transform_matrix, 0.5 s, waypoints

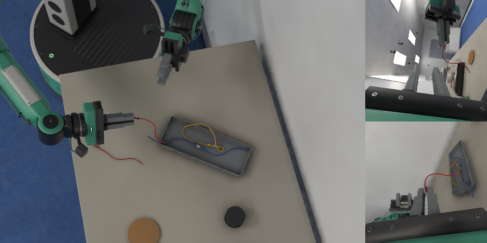R 547 -506 180, 71 69 -16, 27 -47 -84, 7. L 556 -362 207, 24 -95 20, 18 -16 -97, 25. Camera 947 -980 1703, -17 33 -93, 84 54 4
right matrix: 0.656 0.269 0.705 0.547 -0.550 -0.470 0.690 -0.506 0.517 -0.841 -0.160 0.180; gripper: 0.007
left matrix: -0.954 0.183 0.236 0.556 -0.266 -0.163 -0.950 -0.362 -0.136 -0.969 0.204 0.207; gripper: 0.025

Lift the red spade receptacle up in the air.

right matrix: 0.734 0.192 0.652 0.546 -0.631 -0.165 0.758 -0.419 0.253 -0.967 0.000 0.208; gripper: 0.000
left matrix: -0.954 0.183 0.236 0.557 -0.266 -0.163 -0.950 -0.362 -0.136 -0.969 0.204 0.207
